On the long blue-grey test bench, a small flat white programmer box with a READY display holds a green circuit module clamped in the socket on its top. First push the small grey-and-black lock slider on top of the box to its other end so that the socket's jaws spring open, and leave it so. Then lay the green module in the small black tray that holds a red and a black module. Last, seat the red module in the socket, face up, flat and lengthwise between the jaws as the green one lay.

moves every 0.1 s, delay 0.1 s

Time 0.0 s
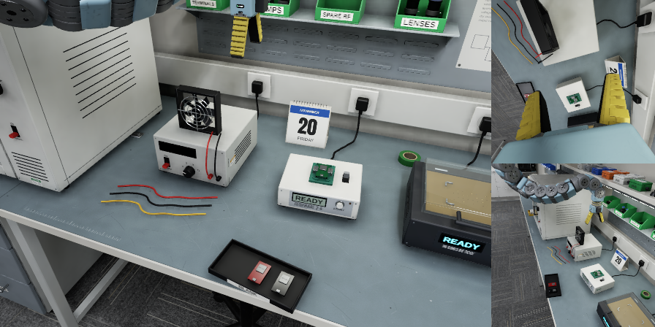C536 R504581482500600500539500592092e476524433

hold
R501500497500502501500
R503500495501506502500
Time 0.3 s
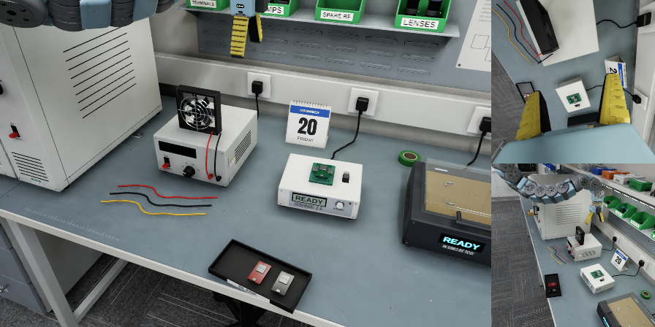C536 R504581482500600500539500592092e476524434

R505499491502510504500
R507498487503514506500
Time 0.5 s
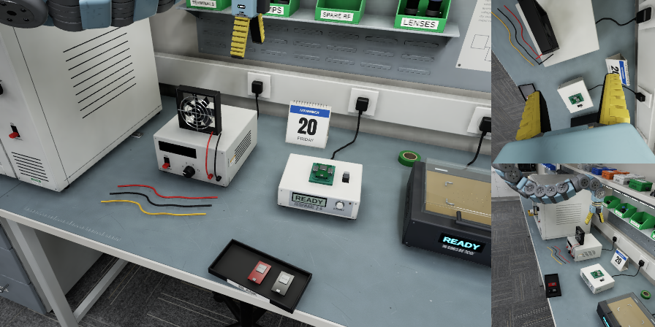C536 R505581481498600501544500590092e477524432

R509497486504516506500
R509497486505517507500e522505472
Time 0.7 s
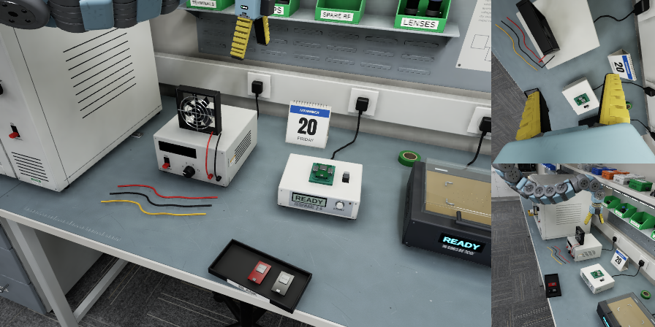C536 R506580477494600504555500584092e480523429

R508498485505517507500e523509469
R509498484506517506500e521509467
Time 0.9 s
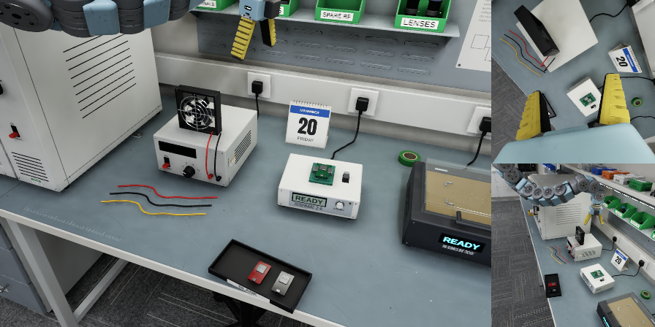C536 R508579474490599509565500576092e484524423

R508498486506517506500e520513468
R509498485506517506500
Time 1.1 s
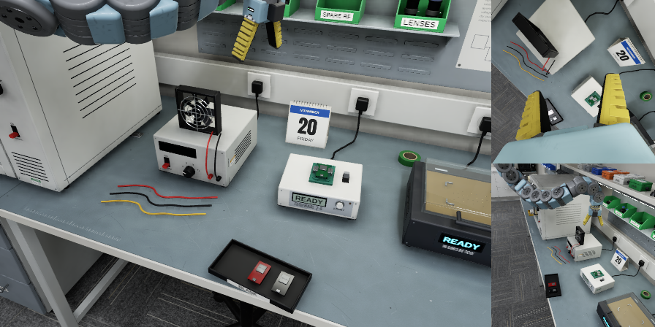C536 R510579471488598515575499566092e489526416

R509498486507517505500
R510499486507517505500
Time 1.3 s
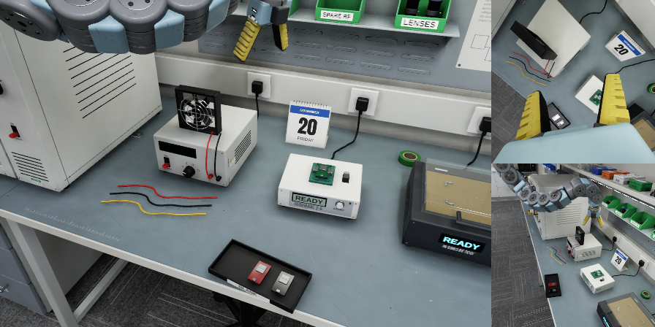C536 R512578468486597521583500556092e492528409

R510498487507517504500e509510468
R510497487507517503500
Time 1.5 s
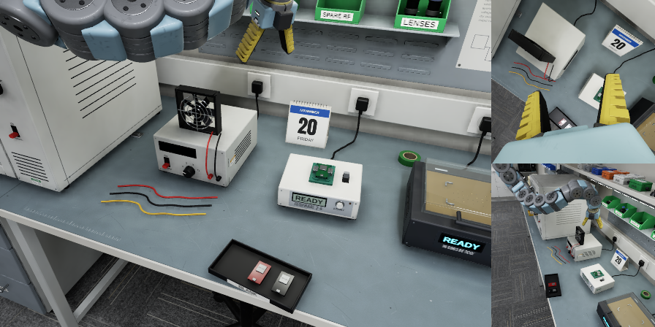C536 R514578465486595528590500544092e494529401

R510498487507517503500
R511498488507518502500
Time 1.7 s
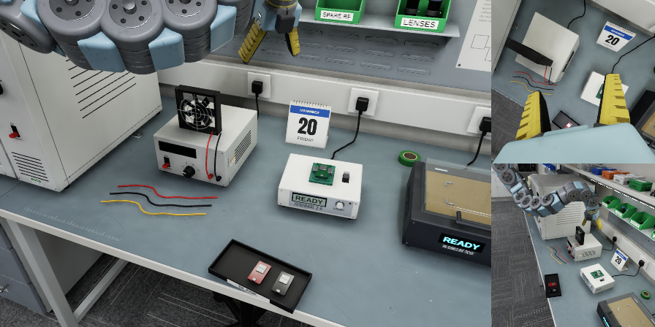C536 R516578462489593534595500532092e495531394

R510498488506518501500
R510499488506517501500
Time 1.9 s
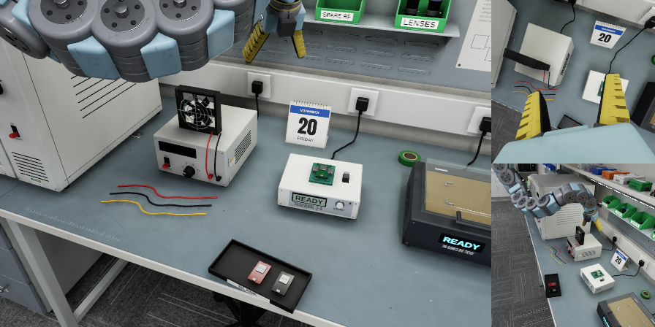C536 R519577459493592540598500518092e495532388

R511498489506517501500
R512498489506518500500
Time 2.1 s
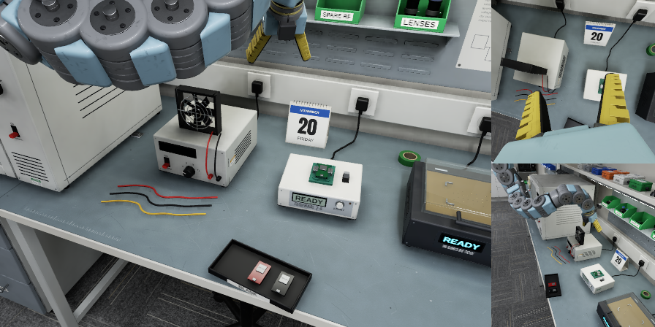C536 R521577456498590544600500505092e494532382

R511499489506518500500
R511498490506518499500
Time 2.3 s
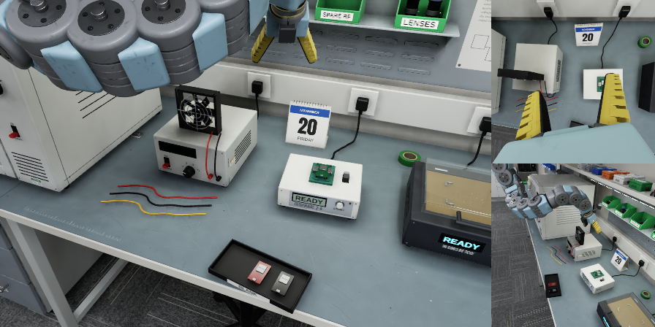C536 R524576454505588547600500490092e493532376

R512498491505518499500
R512498491505518499500
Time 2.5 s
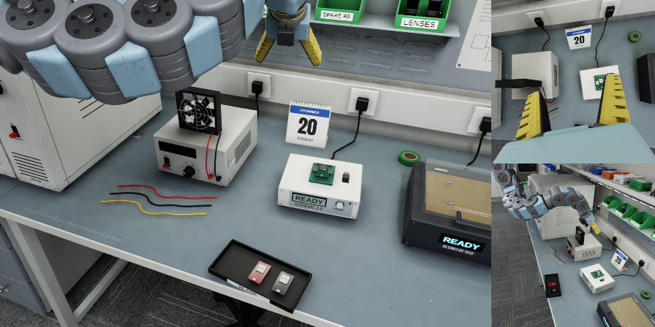C536 R526576452512586550597500476092e491532372

R512499491504518498500e493530496
R513499491504518498500e493529499
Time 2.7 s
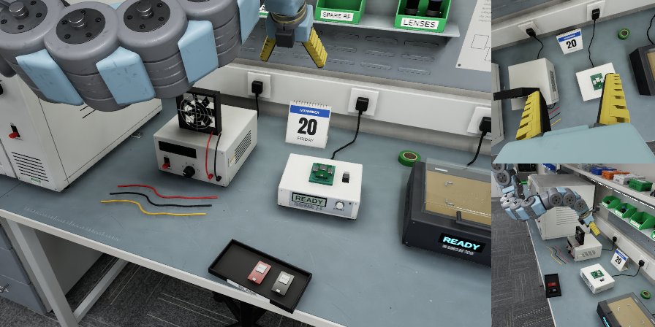C536 R529576450519584550593500464092e490533369

R516496492504520498500e492520500
R515499491503519499500e493513501
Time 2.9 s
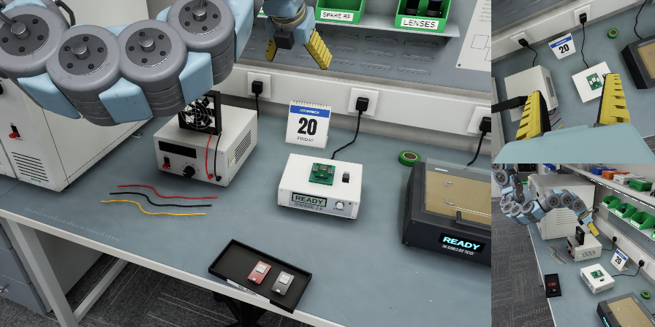C536 R532575448528582549587500450092e488539368

R513498493503518498500e494507502
R513498493502518498500e494502502
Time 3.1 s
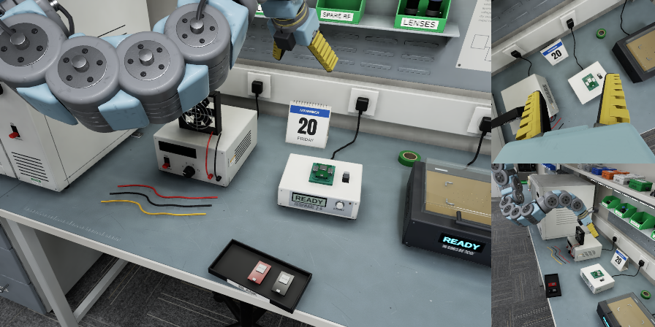C536 R534575446534581547581500441092e487542369

R514499493502519498500
R514499494502519498500
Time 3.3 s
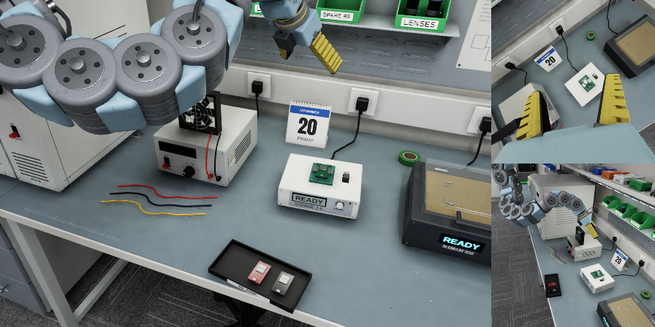C536 R538574444543580542569500428092e486542369

R513498494501518499500
R513497494500518499500
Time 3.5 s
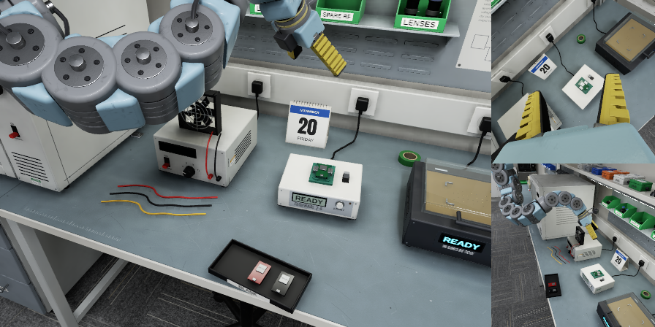C536 R541574443550579536558501419092e485542370

R514498494500519498500
R513499495500519498500
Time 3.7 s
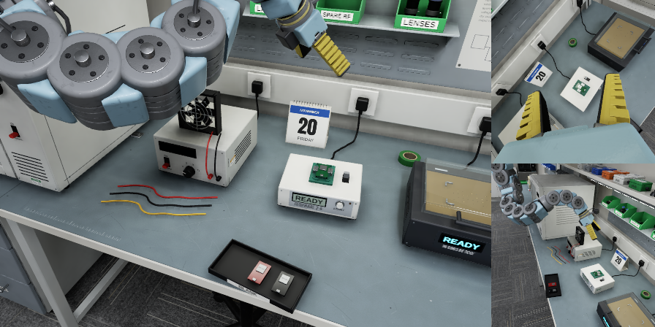C536 R544574441555578529546501411092e485542373

R513499496500519499500
R514498496500519499500
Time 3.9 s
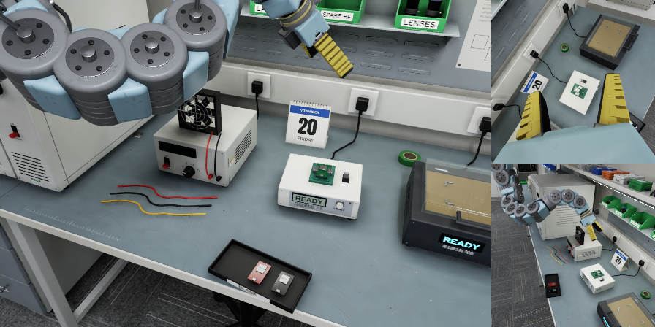C536 R547574440560577521533501405092e485542377

R514498496499519500500
R513498496499519500500
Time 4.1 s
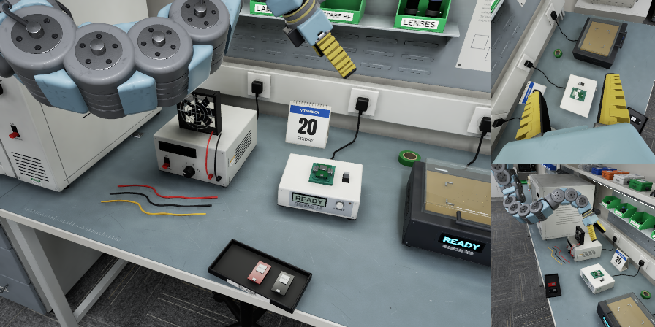C536 R550573439562577512518501402092e486541381

R513499497499519500500
R513500496499519500500
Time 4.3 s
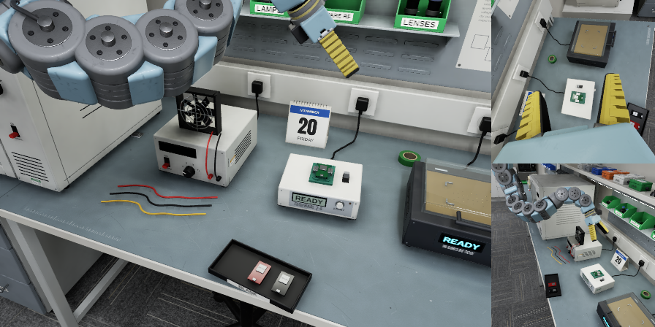C536 R553573439563577503504501400092e486540387

R512498498499518500500
R511498498499517500500
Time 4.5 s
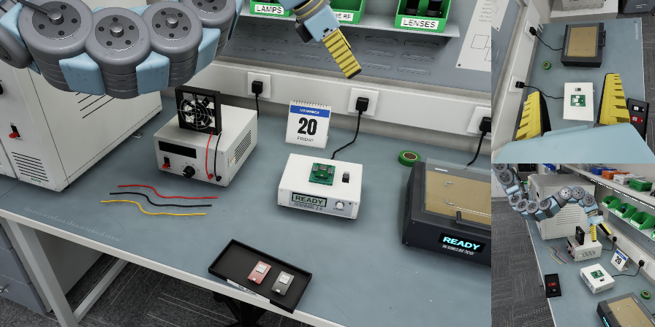C536 R557573438563578494490501401092e487539393

R508498499499513499500
R505500498499509500500
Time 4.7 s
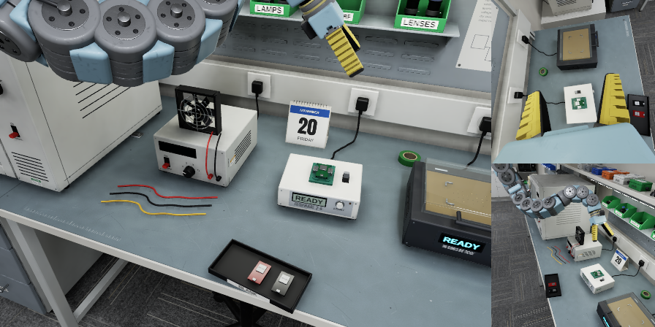C536 R559572437562578487478501403092e488538400

R503500499499505500500
hold
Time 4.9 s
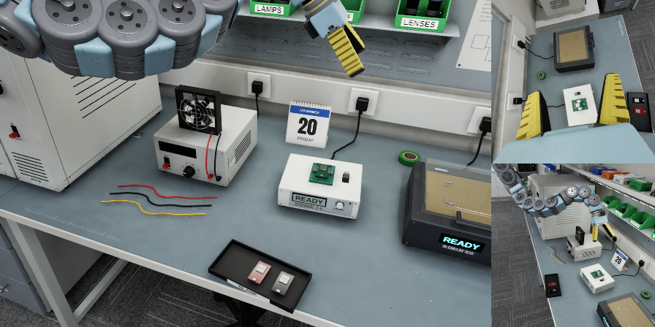C536 R560572437561578483472501404092e488537404

R499500500
hold
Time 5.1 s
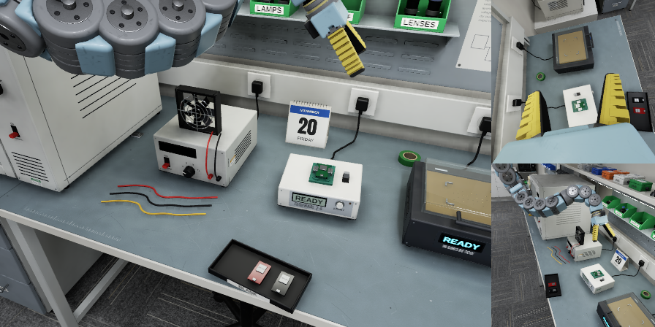C536 R560572437561577482471500404092e487537405

hold
R500502500
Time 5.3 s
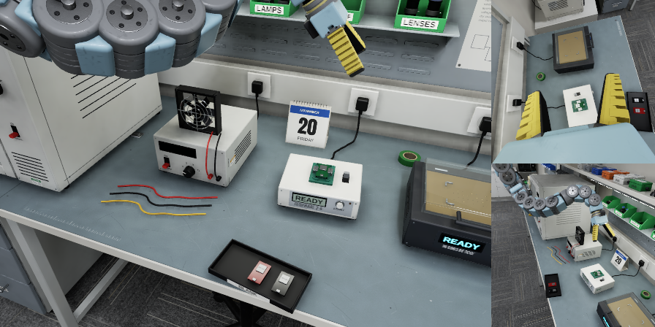C536 R560572437561577482472500404092e487537405

R500505500e500505499
R500510500e501510500
